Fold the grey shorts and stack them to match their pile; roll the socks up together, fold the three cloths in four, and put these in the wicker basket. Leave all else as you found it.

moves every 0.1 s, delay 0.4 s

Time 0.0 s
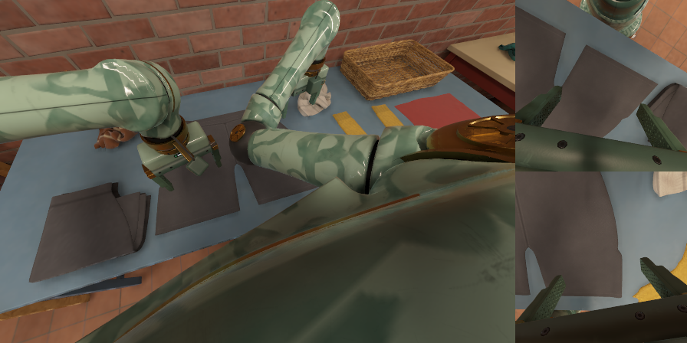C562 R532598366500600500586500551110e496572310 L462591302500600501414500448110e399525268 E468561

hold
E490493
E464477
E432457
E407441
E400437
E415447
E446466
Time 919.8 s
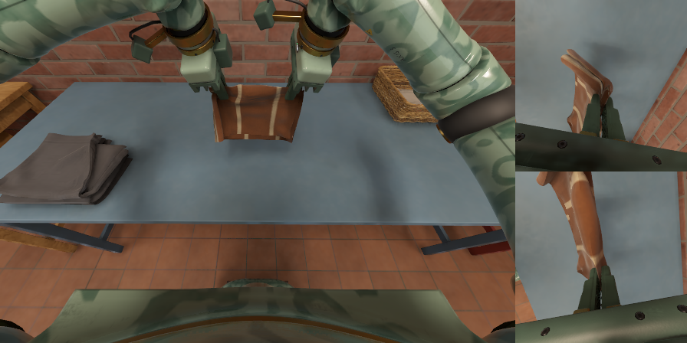C556 R518556345487592537501463593004e585542306 L481556345515592537501462593005e405523305 E500556

hold
hold
hold
hold
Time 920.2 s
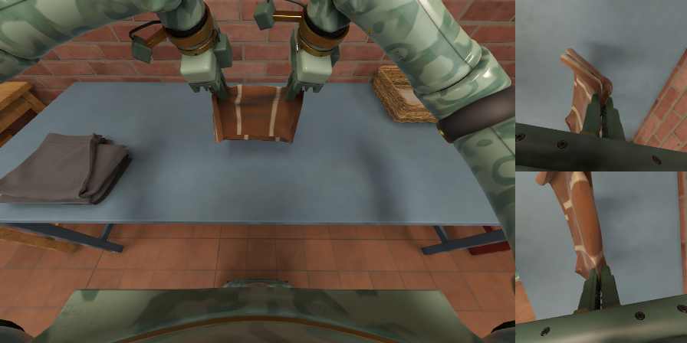C556 R518556345487592537501463593004e585542306 L481556345515592537501462593005e405523305 E500556

hold
hold
hold
hold
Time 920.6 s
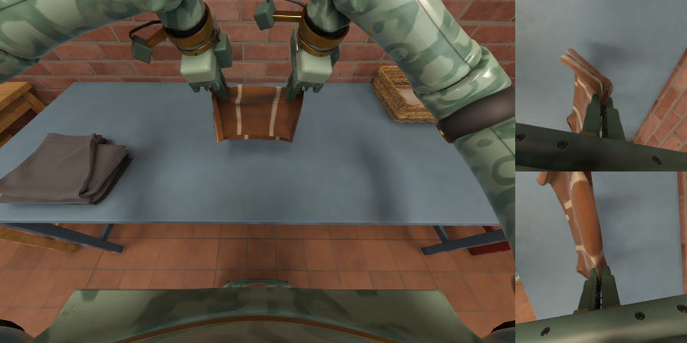C556 R518556345487592537501463593004e585542306 L481556345515592537501462593005e405523305 E500556

hold
hold
hold
hold
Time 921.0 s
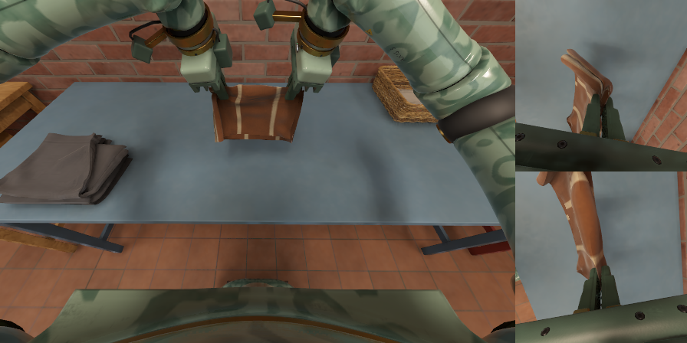C556 R518556345487592537501463593004e585542306 L481556345515592537501462593005e405523305 E500556

hold
hold
B500499500
B502495500
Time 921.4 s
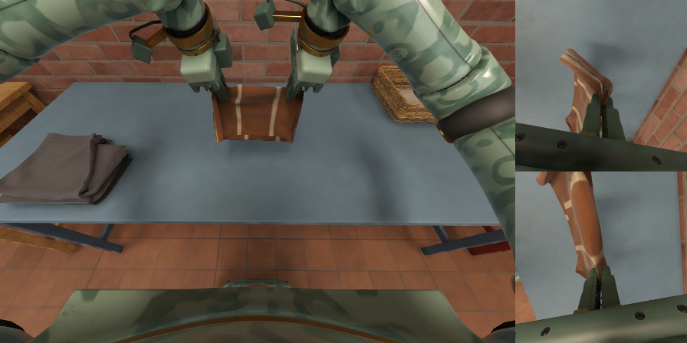C556 R518556345487592537501463593004e585542306 L481556345515592537501462593005e405523305 E500556

B504489500
B506483500
B507477499
B509472499
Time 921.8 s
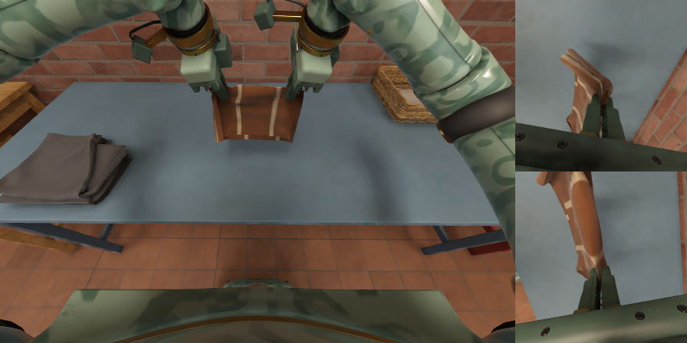C556 R518556345487592537501463593004e585542306 L481556345515592537501462593005e405523305 E500556

B511467500
B513462500
B515457499
B516452499
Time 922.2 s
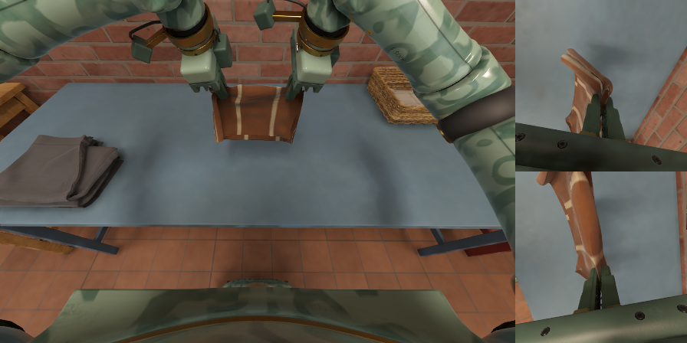C556 R518556345487592537501463593004e583542306 L481556345515592537501462593005e404523304 E500556

B517448499
B518444499
B520441499
B521438499
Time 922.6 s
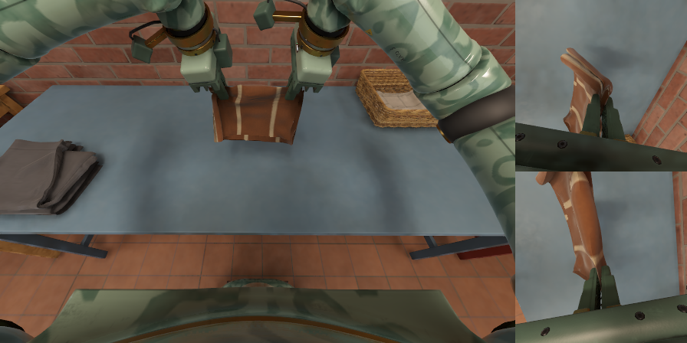C556 R518556345487592537501463593004e582542305 L481555345515592537501462593005e403523304 E500556

B522436499
B522434499
B522432499
B523430499
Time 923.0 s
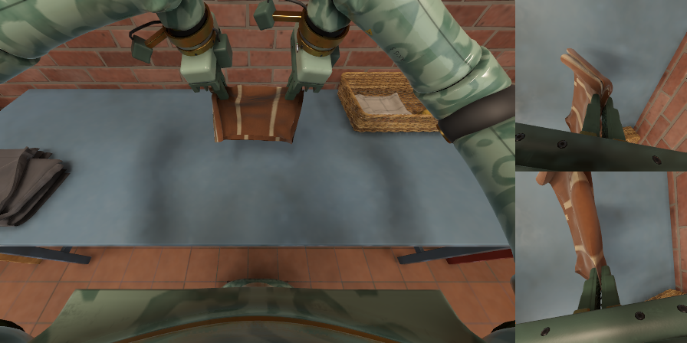C556 R518556345487592537501463593004e581542305 L481555345515592537501462593005e402523304 E500556

B524430498
B523430498
B523431499
L499499498500500500500 B523431499
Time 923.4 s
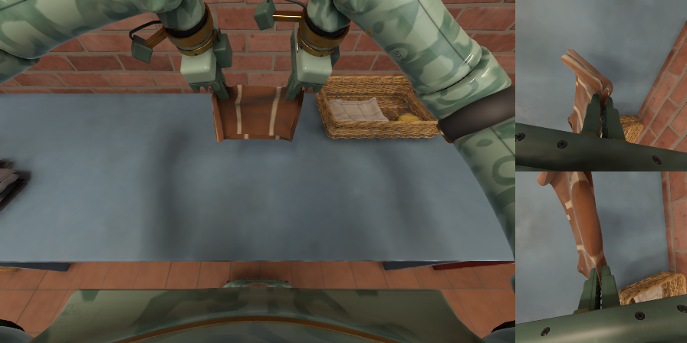C556 R518556345487592537501463593004e581542305 L481555345515592537501462593005e402523304 E500556

B523433499
B522434499
B521436499
L499499499 B520440499
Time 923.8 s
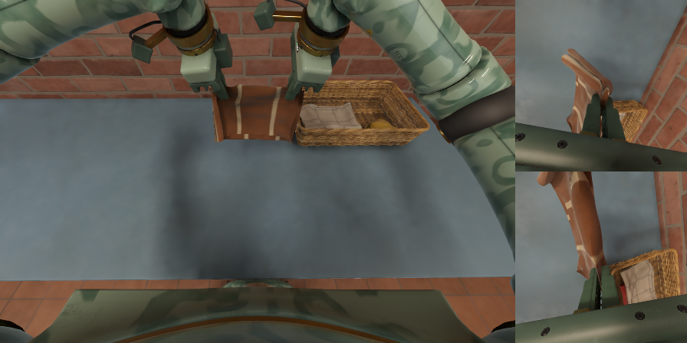C556 R518556345486592537501463593004e581542305 L481555345515592537501462593005e402523304 E500556

B519443499
B518446499
B517449499
B515455499
